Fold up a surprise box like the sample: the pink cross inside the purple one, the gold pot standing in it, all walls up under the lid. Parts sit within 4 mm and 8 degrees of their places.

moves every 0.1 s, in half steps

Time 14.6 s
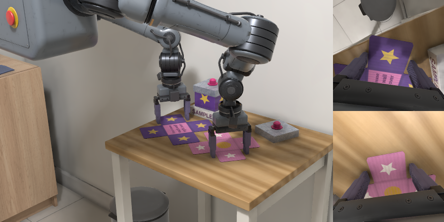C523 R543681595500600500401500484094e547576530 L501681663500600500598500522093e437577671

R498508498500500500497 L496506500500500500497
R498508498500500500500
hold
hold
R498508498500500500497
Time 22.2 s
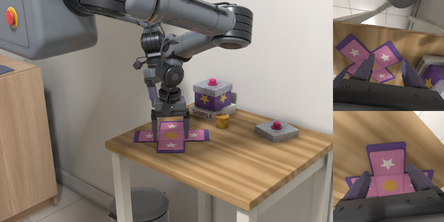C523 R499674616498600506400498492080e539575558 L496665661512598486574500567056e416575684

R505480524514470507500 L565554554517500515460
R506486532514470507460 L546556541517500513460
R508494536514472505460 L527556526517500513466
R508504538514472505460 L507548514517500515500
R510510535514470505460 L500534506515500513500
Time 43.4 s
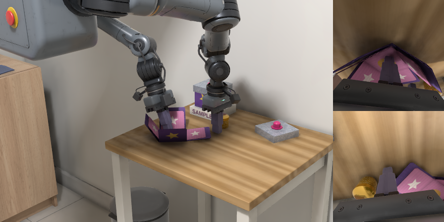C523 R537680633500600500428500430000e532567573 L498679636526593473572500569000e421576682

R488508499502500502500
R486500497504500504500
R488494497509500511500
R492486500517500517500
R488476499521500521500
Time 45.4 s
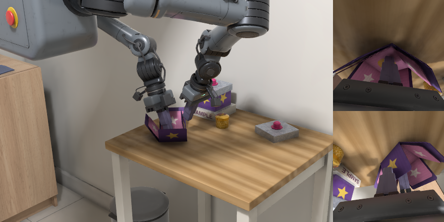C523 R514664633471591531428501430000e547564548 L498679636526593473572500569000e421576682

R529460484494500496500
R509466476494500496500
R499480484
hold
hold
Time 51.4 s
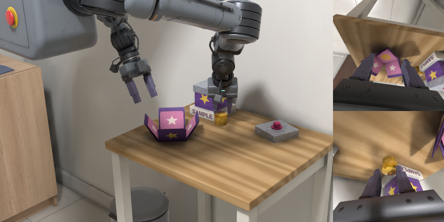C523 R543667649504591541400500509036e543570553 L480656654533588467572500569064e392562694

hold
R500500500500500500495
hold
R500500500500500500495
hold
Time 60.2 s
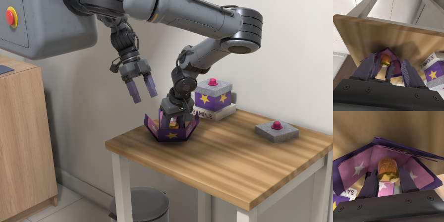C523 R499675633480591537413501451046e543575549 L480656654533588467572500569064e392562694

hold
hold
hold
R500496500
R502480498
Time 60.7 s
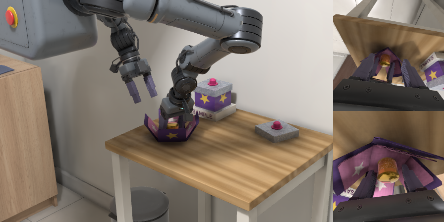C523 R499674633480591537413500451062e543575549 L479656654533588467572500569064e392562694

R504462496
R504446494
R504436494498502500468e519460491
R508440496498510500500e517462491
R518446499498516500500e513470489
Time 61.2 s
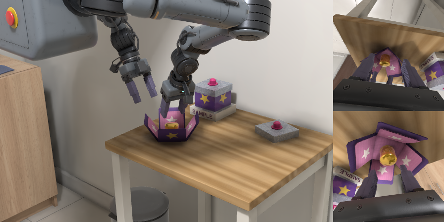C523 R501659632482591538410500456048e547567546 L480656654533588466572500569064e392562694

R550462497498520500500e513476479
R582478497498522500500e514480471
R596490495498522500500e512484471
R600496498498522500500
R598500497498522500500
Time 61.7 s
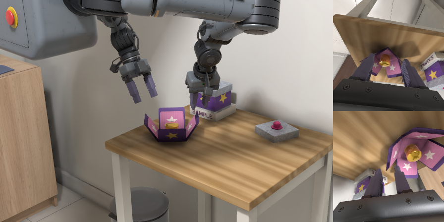C523 R525654631490592539403500476030e550561538 L480656654533588467572500569064e392562694

R598500495496520500500
R599500493496520500500
R598500495498522500500
R598500495498522500500
R598500495498522498500e502490502
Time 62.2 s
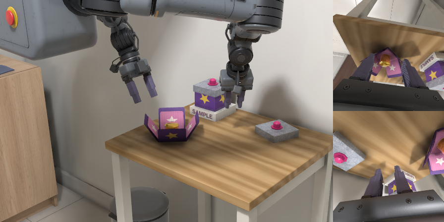C523 R552654629498593537400499496030e551560535 L479656654533588467572500569064e392562694

R598500495498522498500
R598500495498522500500
R598502495498522500500
R594506495498520498500
R578520496498520498500
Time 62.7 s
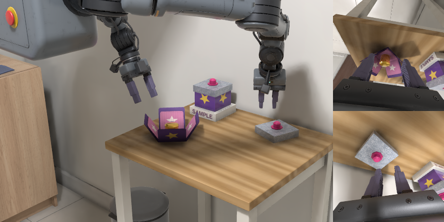C523 R579656627506593535401500517030e551560538 L480656654533588467572500569064e392562694

R556534497498522500500
R528540498498522500500
R510534499498520498500
R502520500498512498500
hold
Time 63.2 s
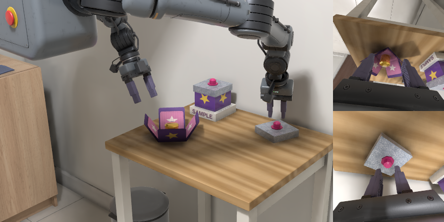C523 R585664627511594532405500532030e548565544 L479656654533588467572500569064e392562694

hold
hold
R502516504
R506534508
R502540508
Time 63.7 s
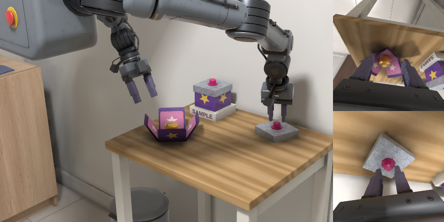C523 R586668628511594532405501532030e546568547 L480656654533588467572500569064e392562694

R502536504500502500500
R502526502
R500516500
hold
R500506500
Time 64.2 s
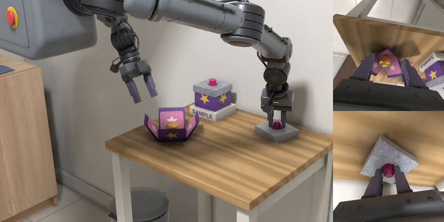C523 R586673628512594532406500533030e544571550 L480656654533588467572500569064e392562694

R500504500500500500495
hold
R498504500500500500500
hold
R500504498500500500495
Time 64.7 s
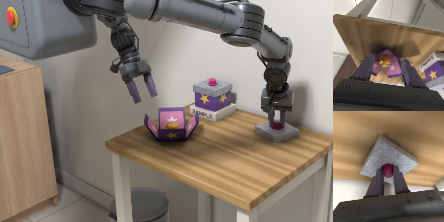C523 R586673629511594532405500533024e544571550 L480656654533588467572500569064e392562694

hold
hold
R500498498
R500490498500500500495e506486496
R500476500
R500468502
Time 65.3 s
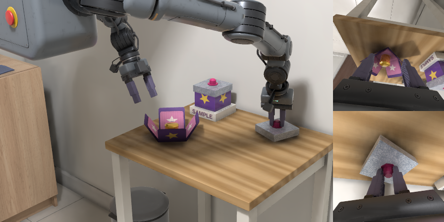C523 R586670628511594532405500533023e545569549 L479656654533588466572500569064e392562694

R500468500
R500470500
R500480500
R500494500
hold
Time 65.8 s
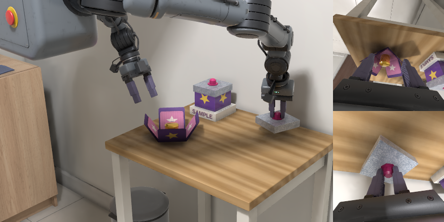C523 R586664628511594532405500533023e547566547 L480656654533588467572500569064e392562694

hold
R494480500506488502500 L498488502494500494500
R480460499512474503500 L494482508489500487500
R454458491514468503500 L483514515487500487500
R429468486516468505500 L477552521485500487500
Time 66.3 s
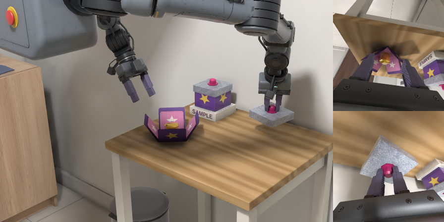C523 R579657627503591541401497514023e550562538 L477657656539582459572500569064e385563694

R417474481516470505500 L479564517485500487500
R415478479514470505500e510490434 L489556509487500485500
R415480479514468505500e507486444 L504540498487500485500
R413480479516468505500 L513524487487500487500
R413478479516468503500 L511510489492500492500
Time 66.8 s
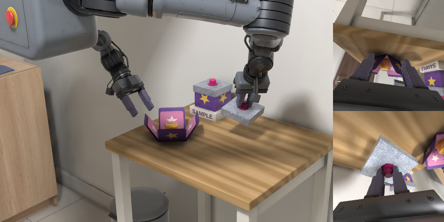C523 R555651622486584552402493483023e553560520 L477669656549571449572500569064e382572691

R415480479514470503500 L504502496
R415480479514470505500
R413480479514468505500
R413480477514468505500
R415480479514470505500e499494480
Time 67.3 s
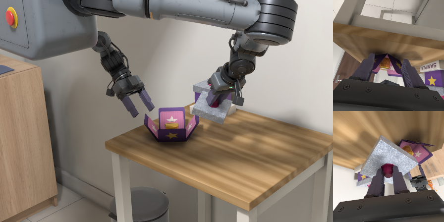C523 R530645616467576556411495454023e552560509 L477669656549571449572500569064e382573691

R423486486516470503500
R432492492516468503500 L500500500
R448502501514468505500
R467510512512472505500
R485508511508484502500
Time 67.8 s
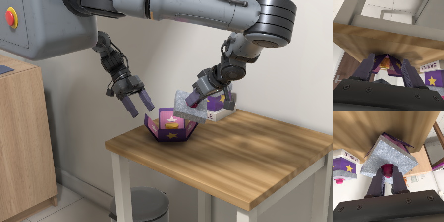C523 R516645616449567554427500431023e552561511 L477669656549571449572500569064e382573691

hold
R500502498
R500502498500500500500
R500500500
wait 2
L502500500
hold
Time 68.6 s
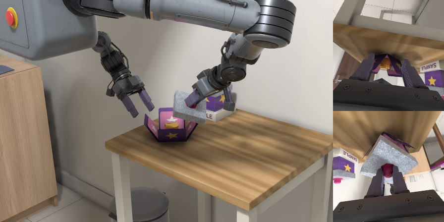C523 R516645616449567554428500431023e552562511 L477669656549571449572500569064e382573691

hold
hold
R498522502498500500490 L513500487
R498542504 L523500475
R496546504 L526500473
R496538504500500498500 L523500477
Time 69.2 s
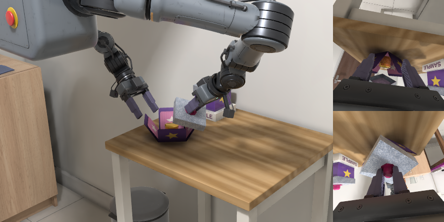C523 R515652617448567553428499431023e551566514 L481669652549571449572500569064e385574691

R491520510 L517500481e520500499
R485502515 L515500487
R481492521498500498500 L511500491
R479490523496500496500 L509500490
R477488523496500496500 L511500489
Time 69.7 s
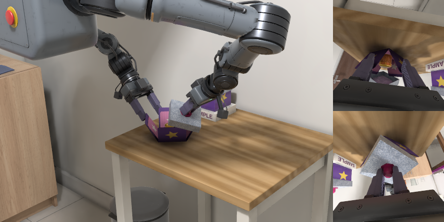C523 R511654621450569552428500431023e551567519 L485669648549571449572500569064e389575690

R477490523496500496500 L513500487
R483494519496500496500e502490528 L513502487
R485494513e501494518 L511502491
R489494511e499500512 L510500493
R487496509498500500500 L509500490
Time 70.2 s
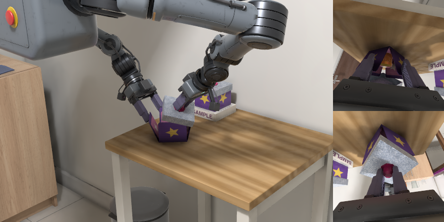C523 R506652626452572550428500431023e551566525 L488669645549571449572500569064e392576689

R492496508 L506502492
R496498506 L504502494
R498498504 L504500496
R498498504 L504500496
R496498504500500498500 L504500496
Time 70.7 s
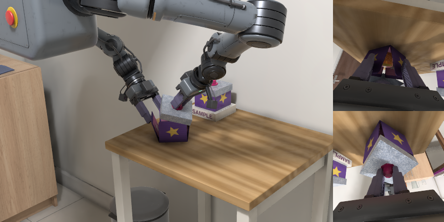C523 R505651627452573550428500431023e551566527 L489669644549571449572500569064e393577689

L504502496
R498500502 L504502496
R498500504 L504500494
R496498504498500500500 L504500494
R496498504 L504500496
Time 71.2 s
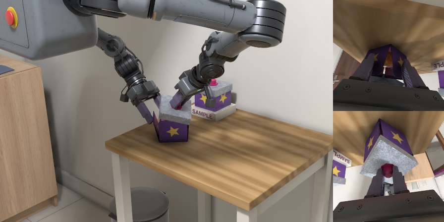C523 R504651628453573549428500431023e551566528 L490670642549571449572500569064e394578689

L504500496
R498498502 L504502496
L504502494
R498500502 L506502496
R498502502 L506502494
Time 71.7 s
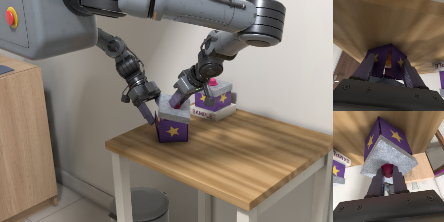C523 R503650629453574549428500431023e551566529 L492670641549571449572500569064e396578688

R498502502 L504502494
L504500494
R498500502 L506500494
R498500502500500498500 L506502494
R498502502 L504502494
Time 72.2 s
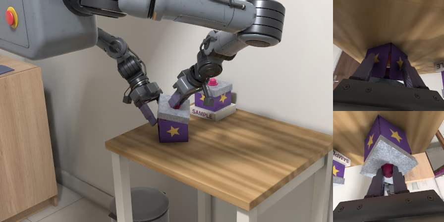C523 R503651629454574549428500431023e551566529 L493670640549571449572500569064e397579688

R498502502498500500500 L504504496
R498504502 L504504496
L504504496
R498502502 L504504496
R498502502 L502504498
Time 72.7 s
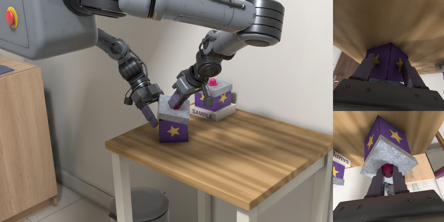C523 R503651630454575548428500431023e551566530 L494671639549571449572500569064e398580687

hold
hold
hold
R494508506490498491500
R489516511483496483500
R491512514483498483500 L500500500
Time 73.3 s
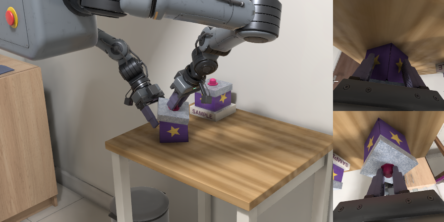C523 R502653630459581541429500430023e550565537 L494672639549571449572500569064e398580687

R493510510489500487500
R494510506491500487500
R494510506489500487500
R496508508491500489500
R496506508492500492500
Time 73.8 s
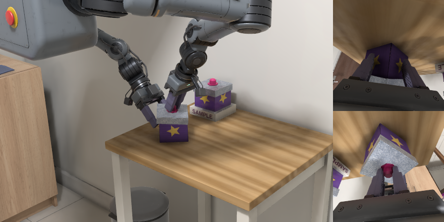C523 R500656632470590531429500430023e547563548 L494672639549571449572500570064e398580687

R496506504492500492500
R496506504492500492500
R498506504 L500500498
R500502502
R502500498500498500500 L500500498
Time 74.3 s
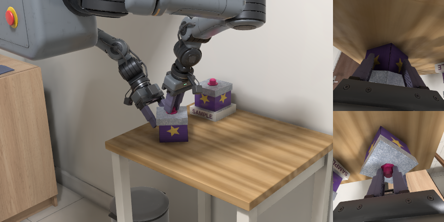C523 R500658632475593526429500430023e546562553 L494672639549571449572500570064e398580687

R504500498
R504502500 L498500502
R504502498498502498500e500492504
L498500502
R502500498 L498500504
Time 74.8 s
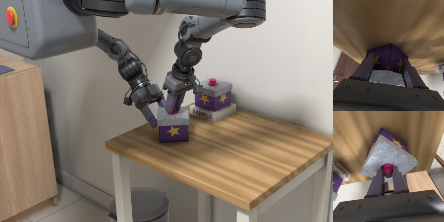C523 R501658632476594525429500430023e546561553 L494672639549571449572500569064e398580687

R502502496 L494500508
R502504498 L487500511
R500506498 L479496521
R500506500 L470492528
R500506500 L468486532
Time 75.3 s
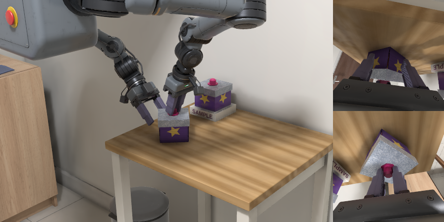C523 R501659632476594525429500430023e546561553 L489671644549571449572500569064e393578689

R500508500 L470486528
L481490519
hold
hold
hold
